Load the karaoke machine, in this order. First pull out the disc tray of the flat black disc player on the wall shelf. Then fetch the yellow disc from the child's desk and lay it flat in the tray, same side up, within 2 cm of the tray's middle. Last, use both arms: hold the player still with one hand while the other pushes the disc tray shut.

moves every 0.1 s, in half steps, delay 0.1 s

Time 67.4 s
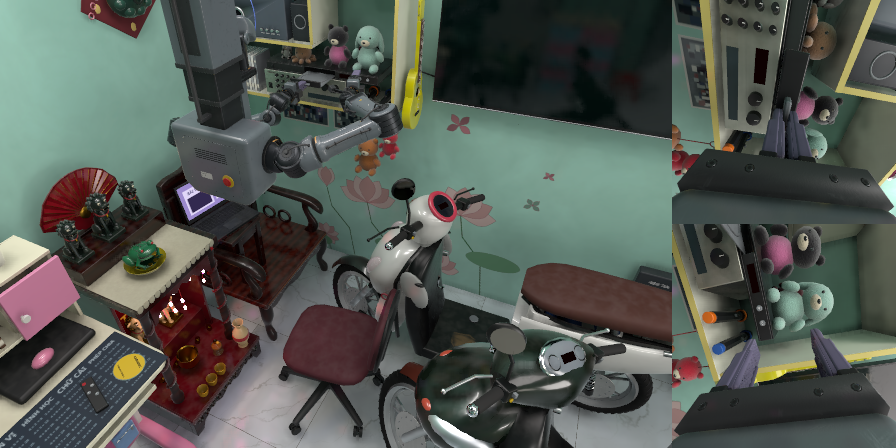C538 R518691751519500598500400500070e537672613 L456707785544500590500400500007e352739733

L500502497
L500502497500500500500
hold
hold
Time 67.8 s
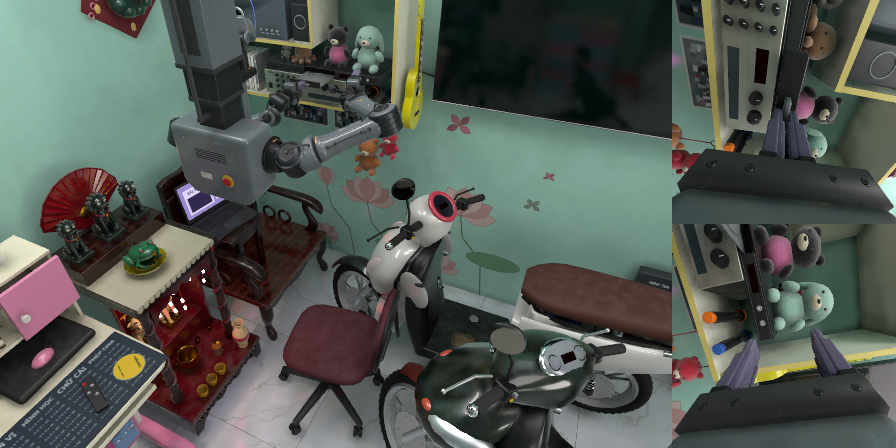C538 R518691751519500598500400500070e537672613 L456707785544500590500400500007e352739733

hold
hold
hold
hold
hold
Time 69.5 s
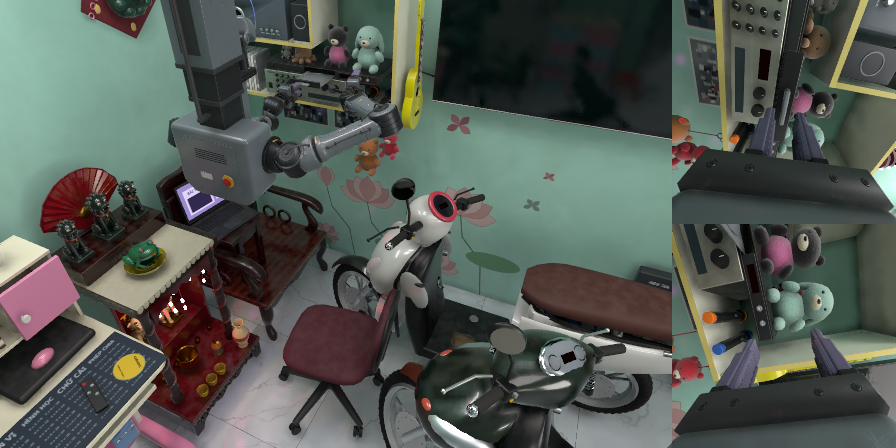C538 R517691751518500598500400500070e537672613 L450707775544500590500400500026e349734733

B489497521
B486495527
B483494533
B480493539
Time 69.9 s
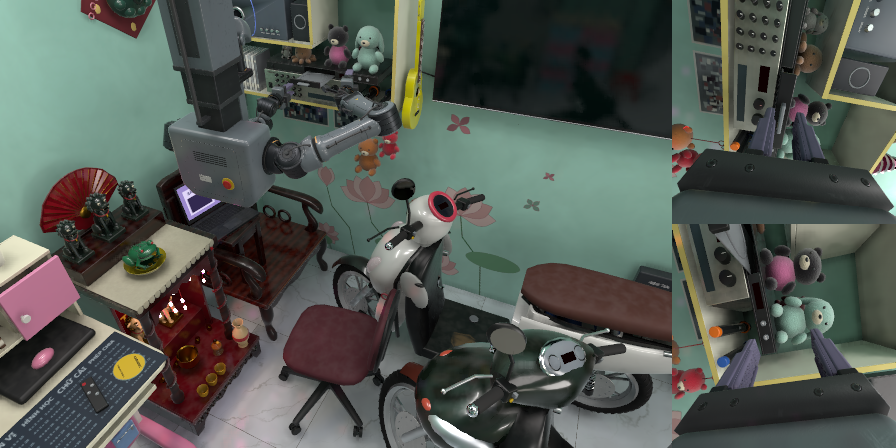C538 R507691753511500599500400500070e536672618 L438707773537500593500400500026e339734723

B478493544
B475492549
B472490554
B470489559
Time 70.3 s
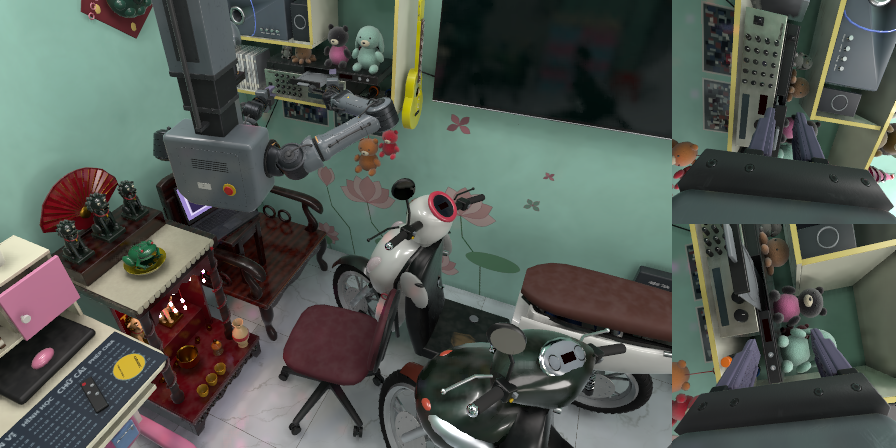C538 R485691757497500600500400500070e534672628 L415707766524500597500400500026e323734701

B468488564
B466488567
B465487570
B463486574
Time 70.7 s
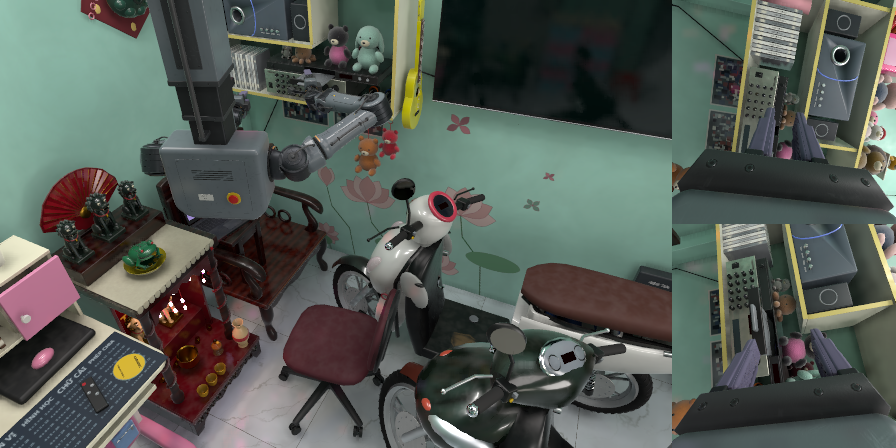C538 R455691756477500597500400500070e528672640 L384707751504500600500400500026e306734668

B461485577
B460485578
B460485580
B459485582
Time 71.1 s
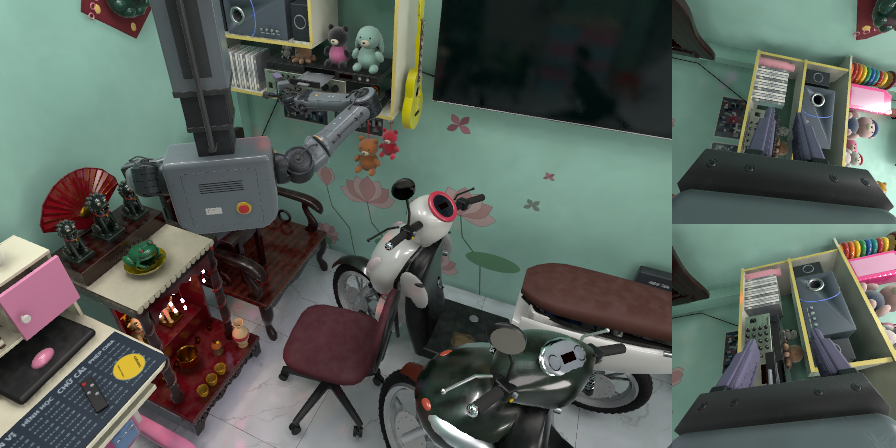C538 R420691747454500589500400500070e518672651 L352707725480500598500400500026e296734625

B458484583
B458484583
B459484583
B459484583
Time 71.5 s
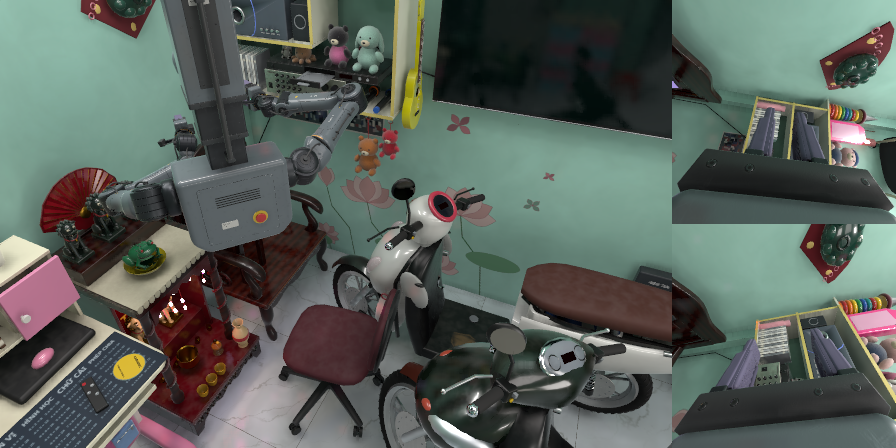C538 R386691728433500574500400500070e505672661 L326707690456500590500400500026e297734579

B459484582
B459485580
B460485578
L499500502 B462486576
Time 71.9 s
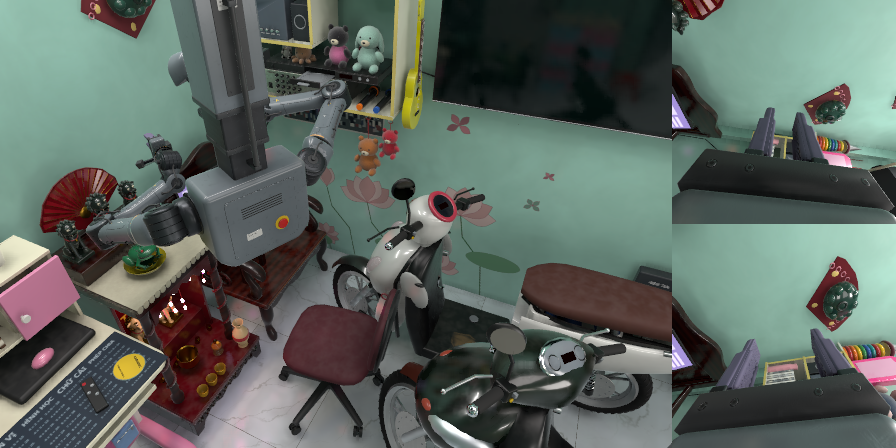C538 R358691702417500555500400500070e491672667 L309707650435500576500400500026e310734536

B463486573
B464487571
B466488567
B469489563
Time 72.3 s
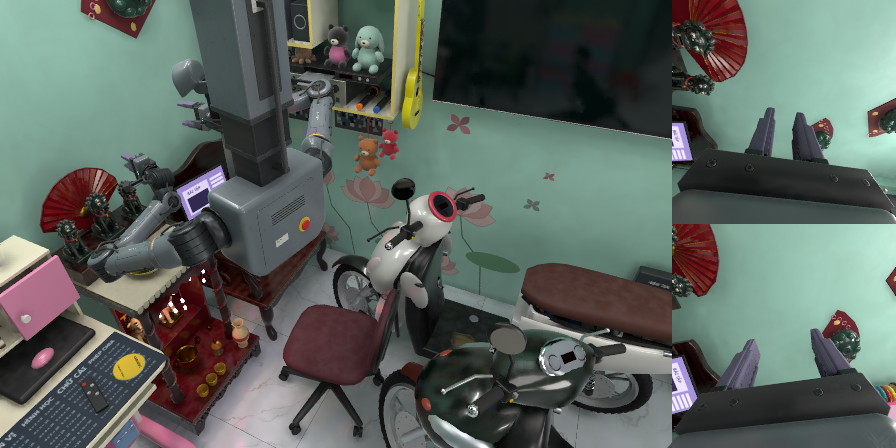C538 R340691673406500535500400500070e477672669 L304707612419500559500400500026e329734501

B471489558
B473490554
B475491549
B477493544
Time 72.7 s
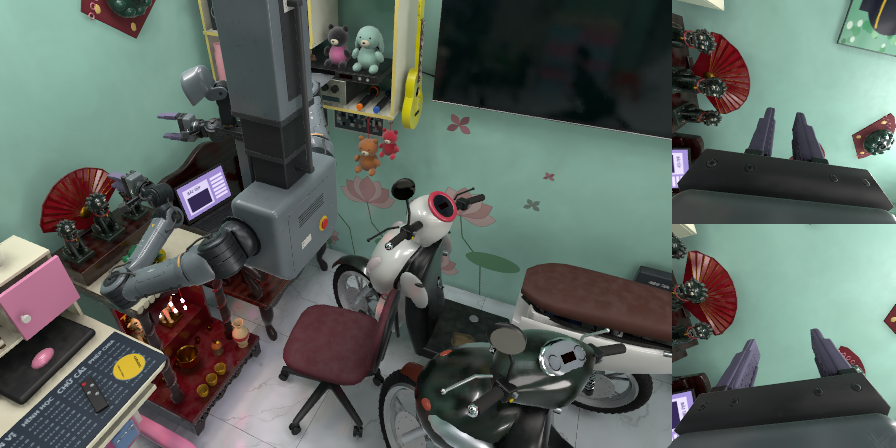C538 R330691649402500518500400500070e466672669 L305707582410500544500400500026e349734478

B480494538
B483494533
B486495527
B490497521
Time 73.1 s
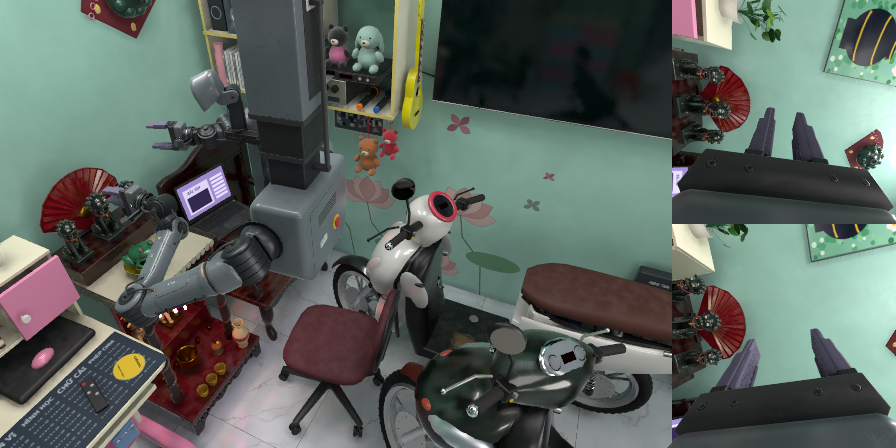C538 R326691632400500507500400500070e460672668 L309707563406500533500400500026e363734466

B493498515
B496499509
hold
hold
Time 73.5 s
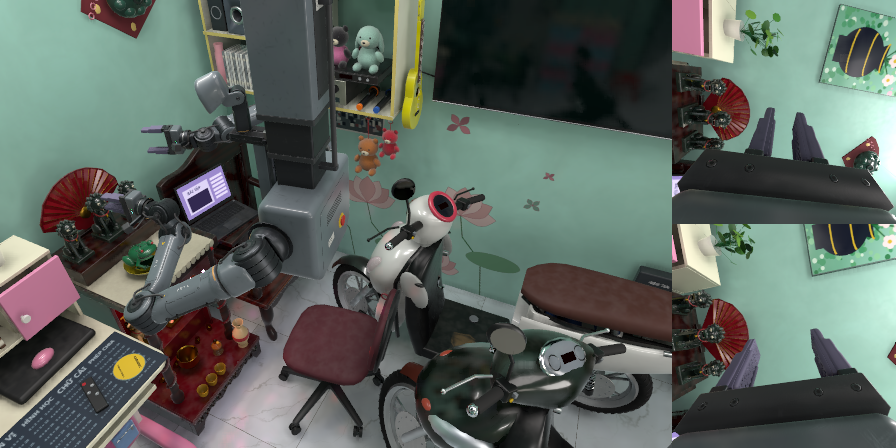C538 R325691626400500503500400500070e458672667 L311707556404500530500400500026e367734463

hold
R500506500 L500506500
R500516500e500516500 L500516500e500516500
R500530500e500532500 L500530500e500532500
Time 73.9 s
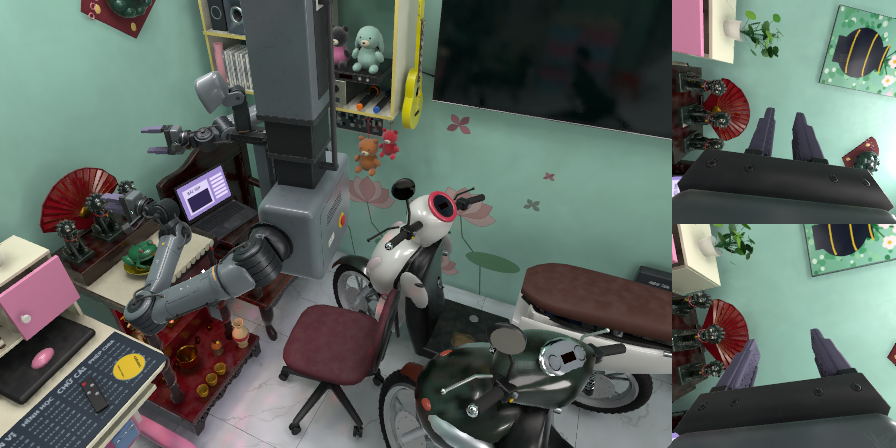C538 R325692626400500503500400500070e457673667 L311708556405500530500400500026e367736463

R500542500e500542500 L500542500e500542500
R500550500e499546502 L500550500e501544498
R500548500e499544502 L500548500e501542498
R500540500e500538500 L501540498e500540500
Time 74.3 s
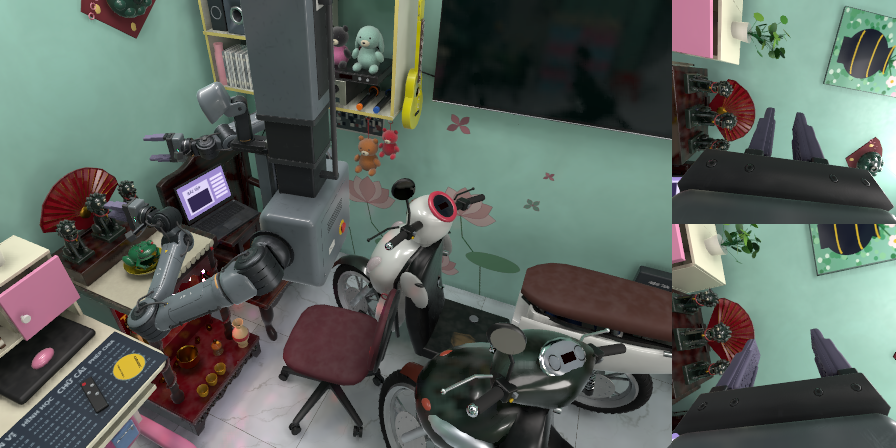C538 R325702626400500503500400500070e457683667 L311718556404500530500400500026e368745463

R500540500e500538500 L500540500e500540500
R500540500e500540500 L500540500e500540500
R500538500e500540500 L500538500e500540500
R500536500e500538500 L500538500e500540500
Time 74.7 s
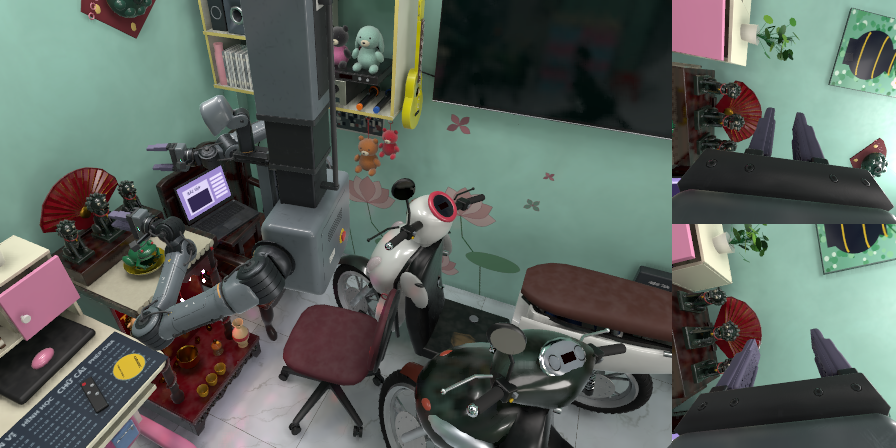C538 R325711626400500503500400500070e457692667 L311727556404500530500400500026e368754463

R500538500e500538500 L500540500e500538500
R500538500e500538500 L500538500e500538500
R500534500e501536498 L500532500e499536502
R500524500e504532498 L500524500e496532502
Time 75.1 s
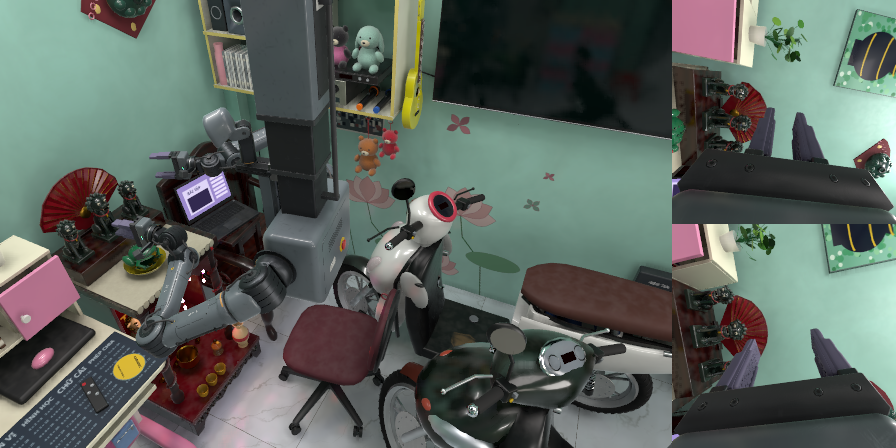C538 R325719626400500503500400500070e457700667 L311735556404500530500400500026e367763463

hold
hold
hold
hold
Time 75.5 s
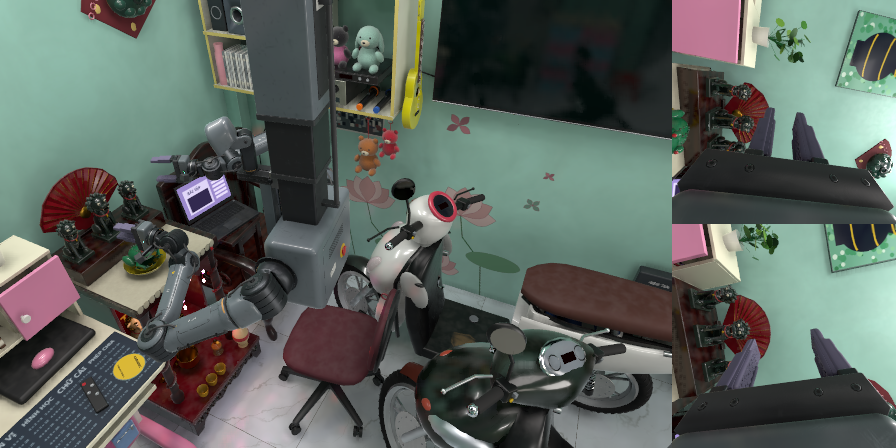C538 R325721626400500503500400500070e458702667 L311737556404500530500400500026e367764463

hold
L504544480498502496503
L506586460495504490506
L508602451495504488500
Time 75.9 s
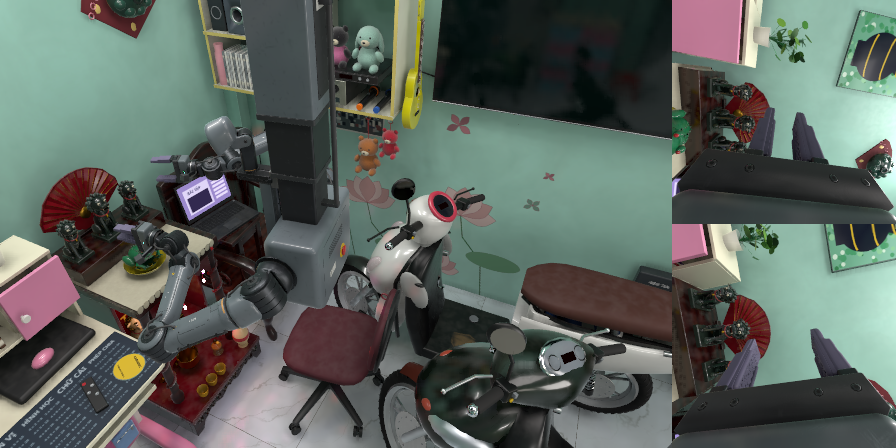C538 R325721626400500503500400500070e458702667 L311744553405503530498400501026e370769456

L508598451495504488510
L507598453495504488500
L507598453496504489503
L508598454496504489500
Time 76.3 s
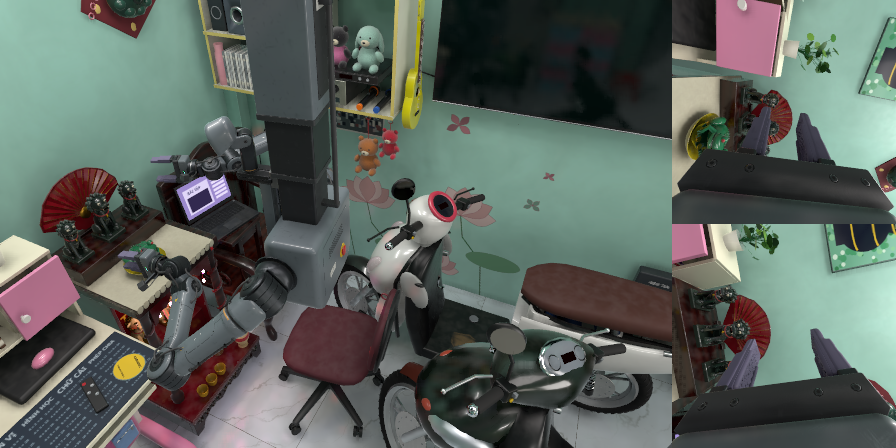C538 R325721626400500503500400500070e458702667 L313766542406513533488401505039e380776440

L508598454495506488504e540498434
L507598453495506488500
L507598450495504488503
L508600451495504488500
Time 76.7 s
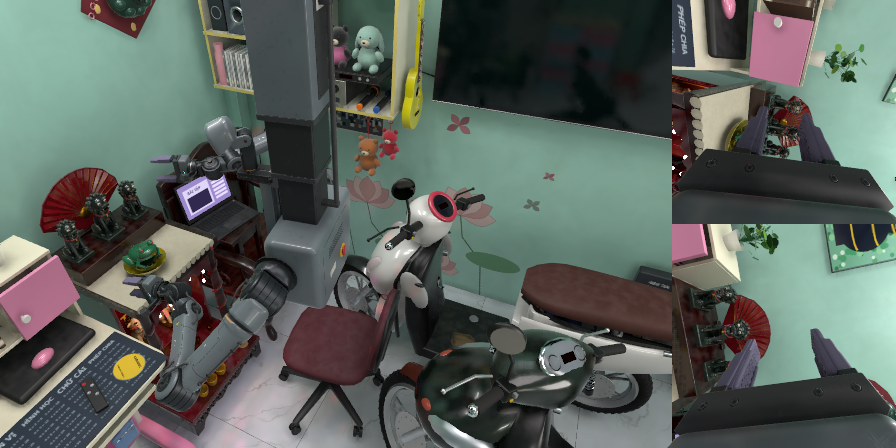C538 R325721626400500503500400500070e458702667 L314787532409522536480402509046e389776427

L508598454495504488503
L508598454495504488500
L507598453495504488504
L508598451495504488500e518488473
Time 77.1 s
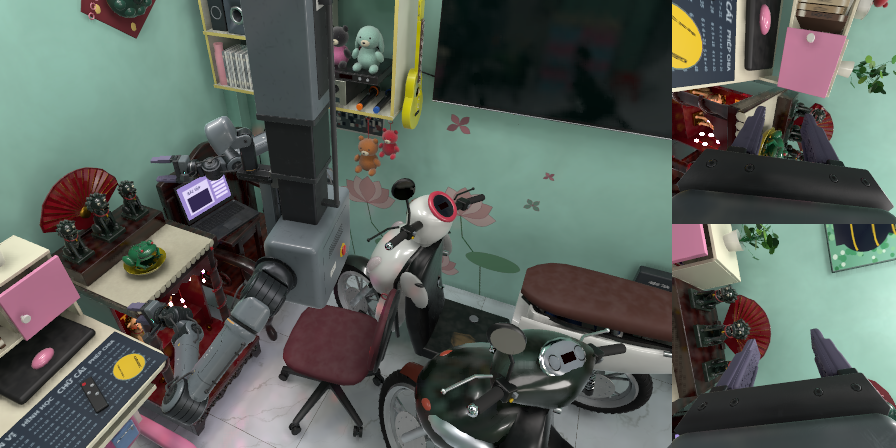C538 R325721626400500503500400500070e458702667 L316809522413532537471405513053e396775419

L508596451495504488503e514488478
R500500500 L508596451495504488500
L508598454495504488504
L510598453495504488500
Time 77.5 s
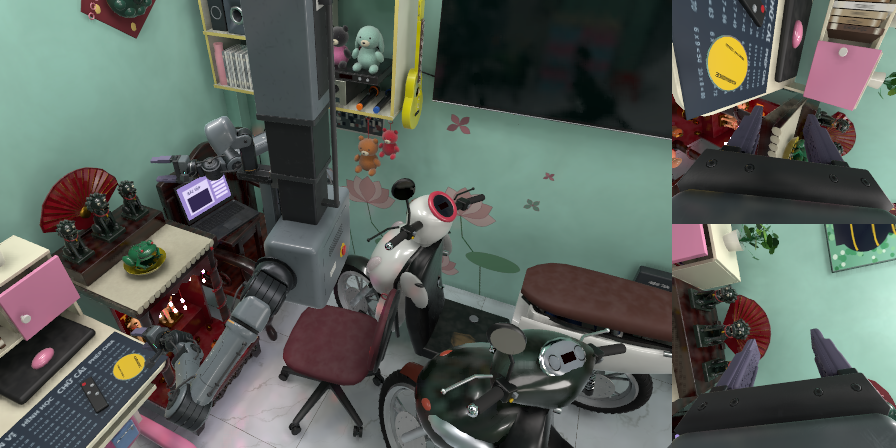C538 R325721626400500503500400500070e458702667 L318831511417541538463409518060e399774416

L510590455495504490500
L504554471497504495500
hold
hold
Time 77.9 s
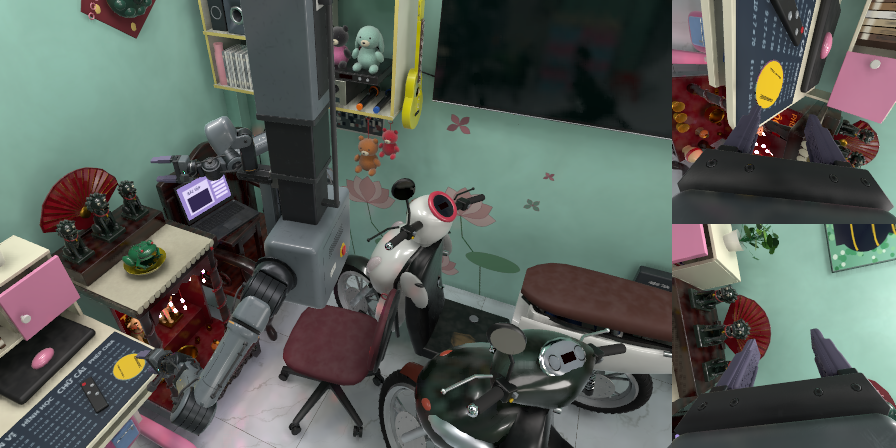C538 R325721626400500503500400500070e458702667 L319846503421547540459412521060e401775415

hold
L471514515
L444528528
L433530537501498498500
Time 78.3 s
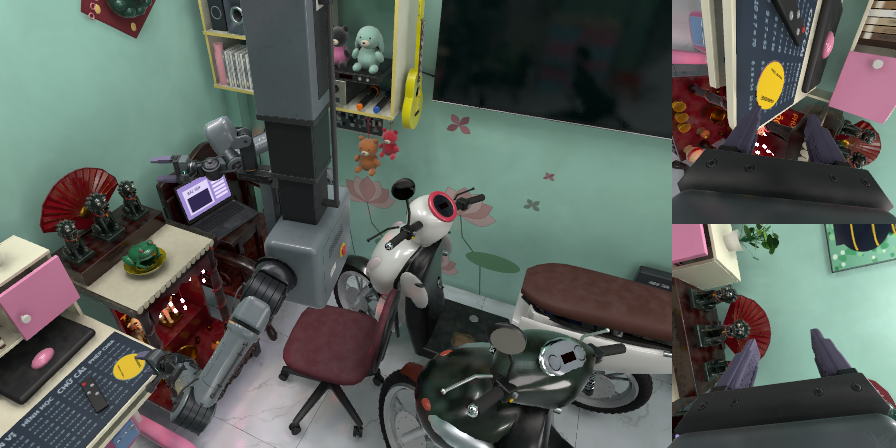C538 R325721626400500503500400500070e458702667 L315848505421547540458412521060e398778420

L437530535e468526557
L438532531
L437530532
L441528531
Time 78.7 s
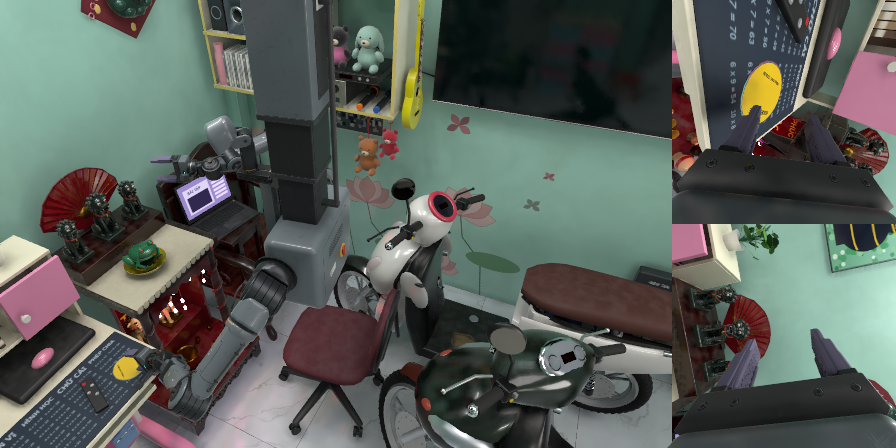C538 R325721626400500503500400500070e458702667 L300855513421547539458412521060e392784433

L451526526
L471516515
L492504503
hold
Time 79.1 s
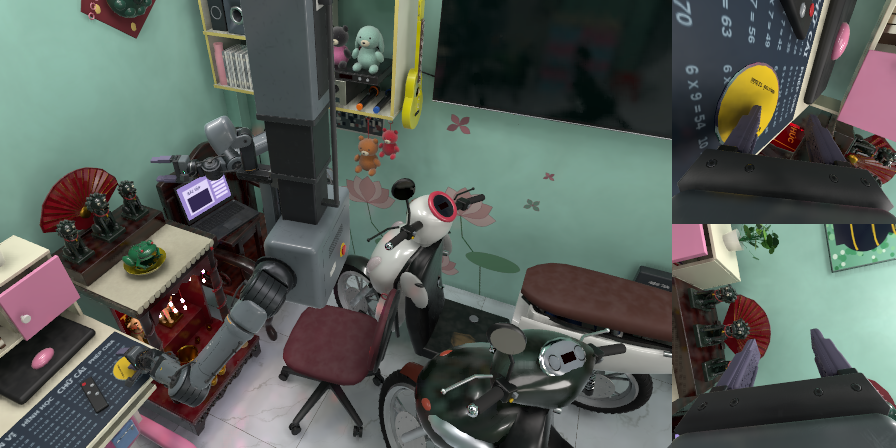C538 R325721626400500503500400500070e458702667 L292860518421547539458412521060e389787441

hold
hold
hold
L500506500
L500510500
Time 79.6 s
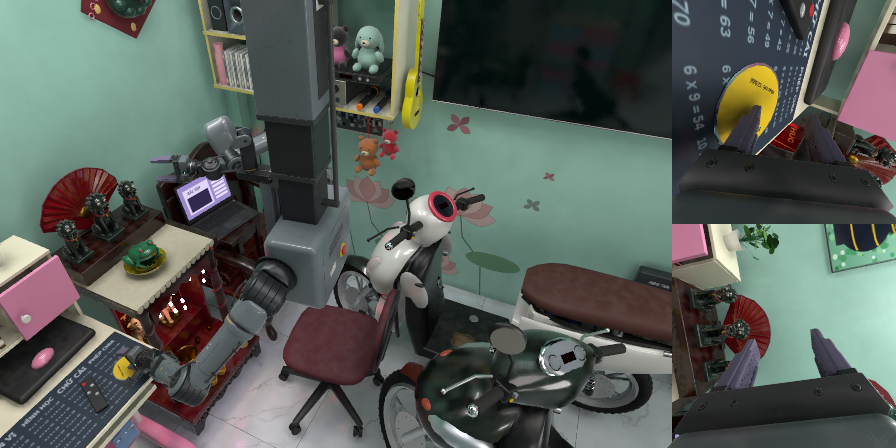C538 R325721626400500503500400500070e458702667 L292860517421547539458412521060e389787441

L500508500
L500506500
L504506498
L511506496
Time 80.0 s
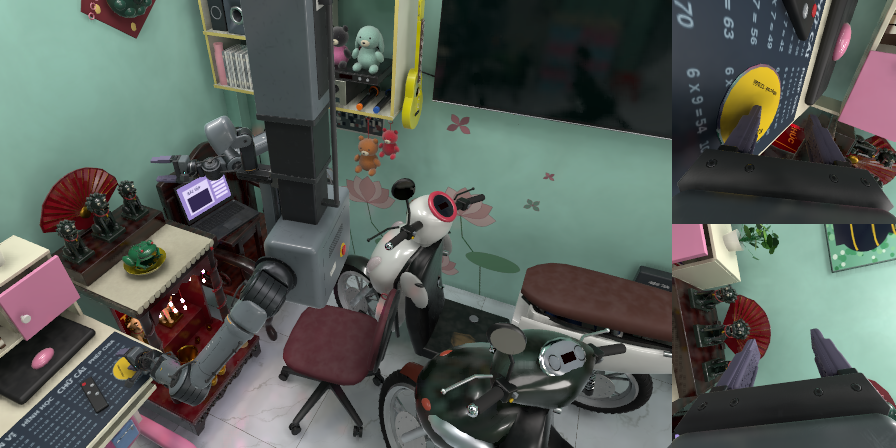C538 R325721626400500503500400500070e458702667 L291861517421547539458412520060e389787442

L525506490
L537506482
L543508479
L543508479
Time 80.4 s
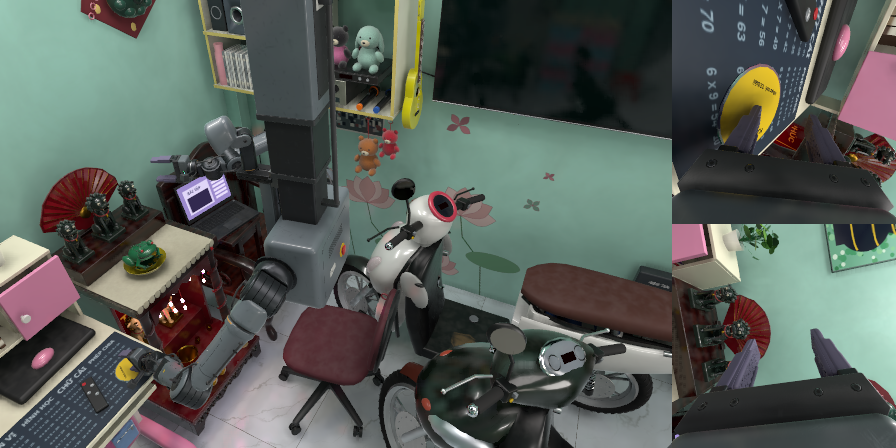C538 R325721626400500503500400500070e458702667 L296861515421547539458412520060e392787437

L543508479
L543508479
L544508480
L543508482
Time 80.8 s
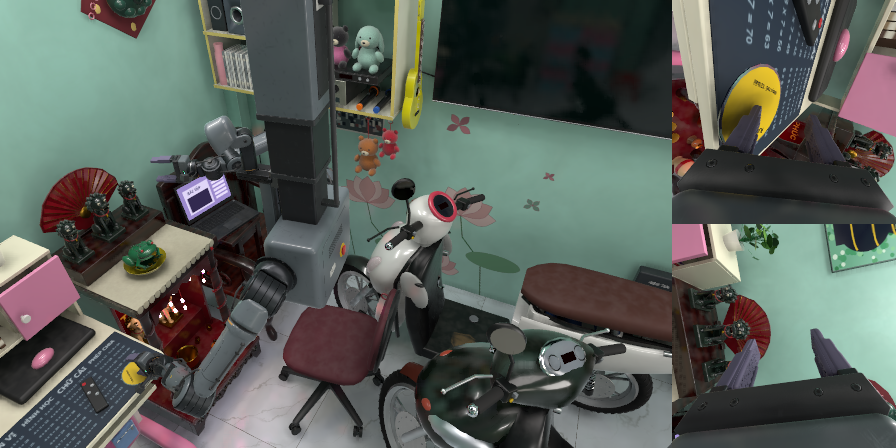C538 R325721626400500503500400500070e458702667 L304861511421546539458411520060e396786430

L530506487e506492481
L518504492
L510494495
L510484498
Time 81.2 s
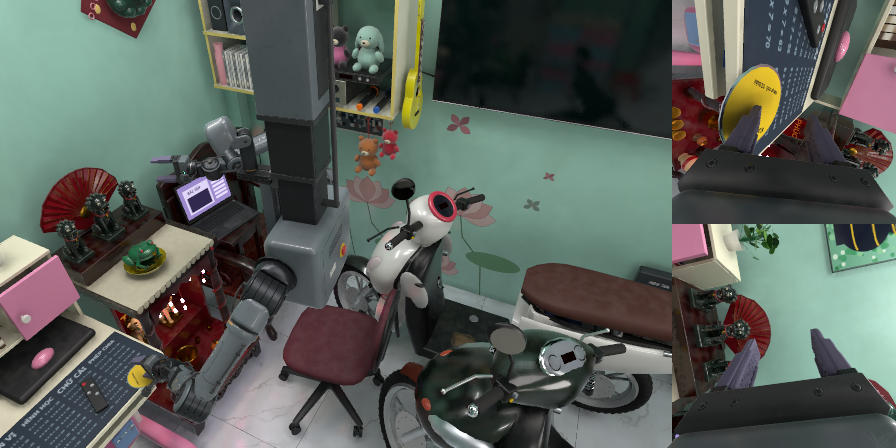C538 R325721626400500503500400500070e458702667 L309861508421547539458412521060e397784427

L522482490503500505500
L537492479505500512500
L551500476507500514500
L552498477508500515500
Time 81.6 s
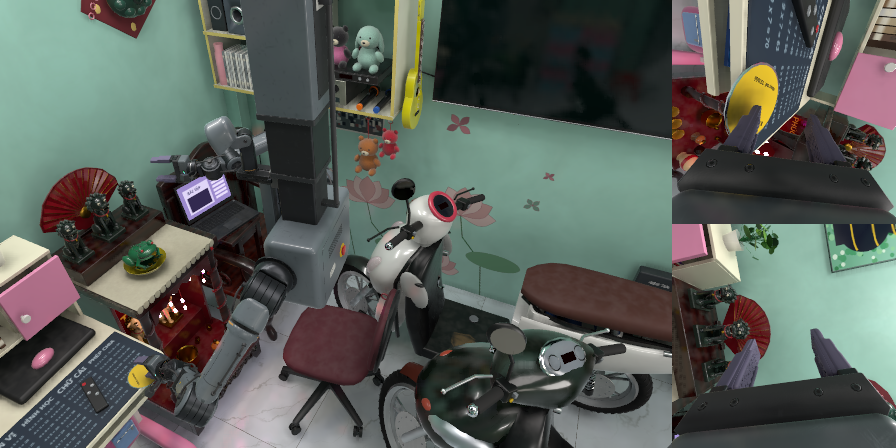C538 R325721626400500503500400500070e458702667 L316858505419542540463409519060e401784423

L548498476510500516500
L545502476508500518493
L527520484510500522500
L507540495515500529500
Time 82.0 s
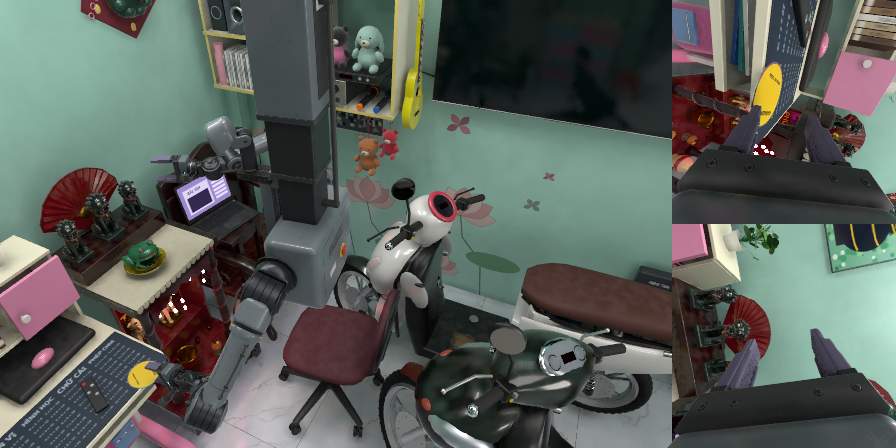C538 R325721626400500503500400500070e458702667 L326858500414528543474404512060e408788422

L500548503518500531500
L500544503515498529500
L492532506508498521493
L479520511505500512500
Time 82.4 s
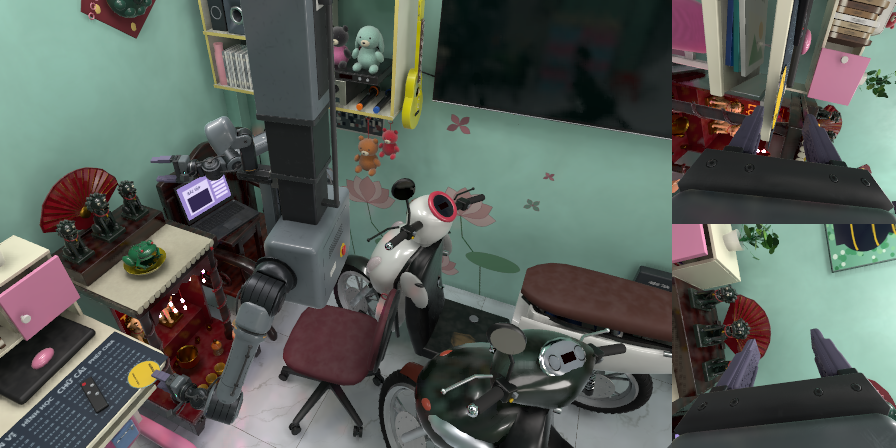C538 R325721626400500503500400500070e458702667 L326868500411504545496400502047e414803441

L467508513502500504493
L467502516500498500500
L479500508
hold
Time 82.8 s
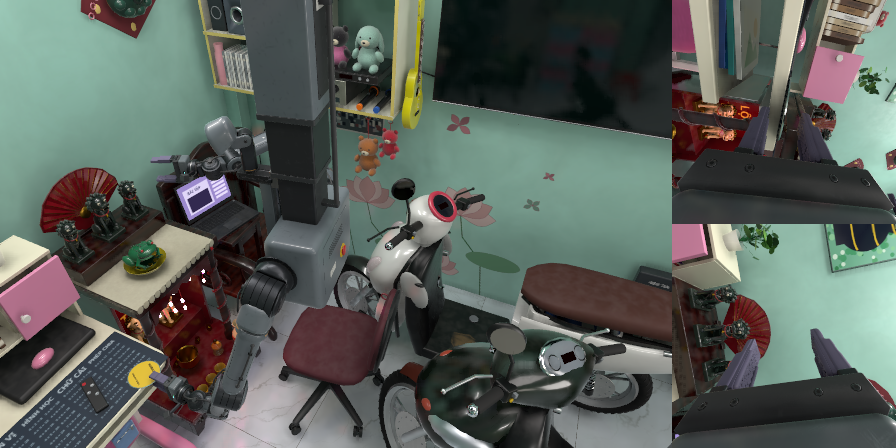C538 R325721626400500503500400500070e458702667 L319869503410500544500400500040e412806449

hold
hold
L499500502500500500460
hold
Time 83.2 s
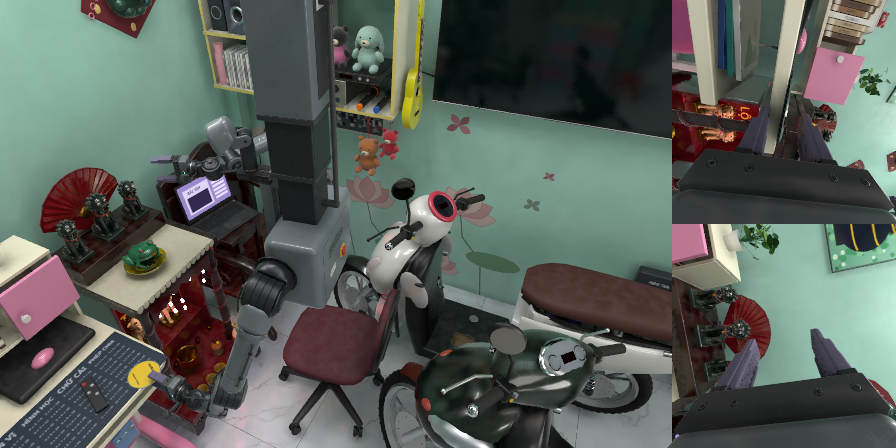C538 R325721626400500503500400500070e458702667 L319870503410501544499400500040e412806449

L500500500
hold
hold
hold
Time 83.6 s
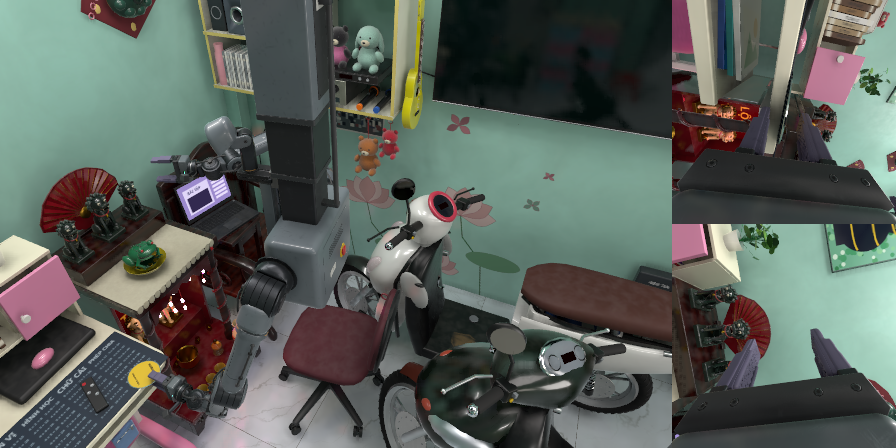C538 R325721626400500503500400500070e458702667 L319870503410500544499400500024e412806449

hold
hold
L500496500
L504482498
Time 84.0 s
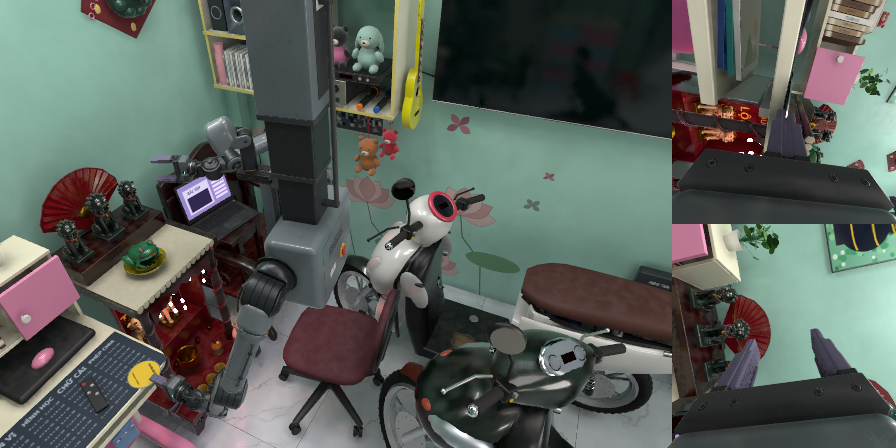C538 R325721626400500503500400500070e458702667 L319870503410500544499400500000e412806448

L505462497500502500500e486474453
L502436504500508500500e473456434
L494414513500514500500
L490404518500518500500
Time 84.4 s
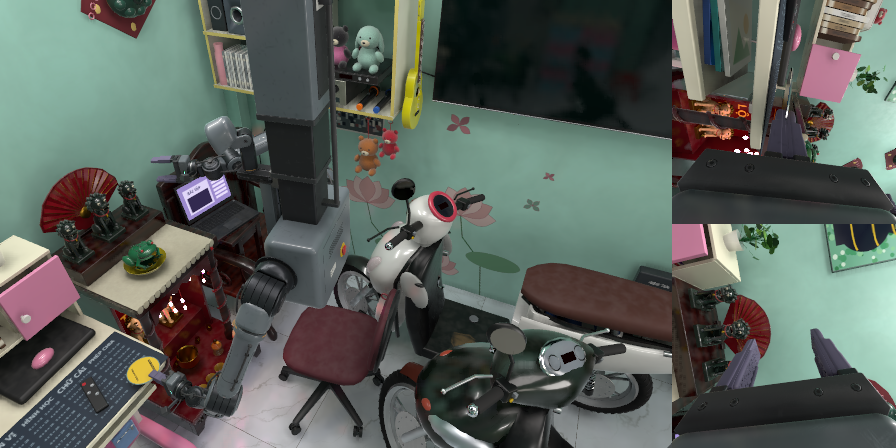C538 R325721626400500503500400500070e458702667 L320859504412501548499400500000e407797435

L490400520500522500500
L490398523502522501500
L489398522502520501500
L491400522500520500500
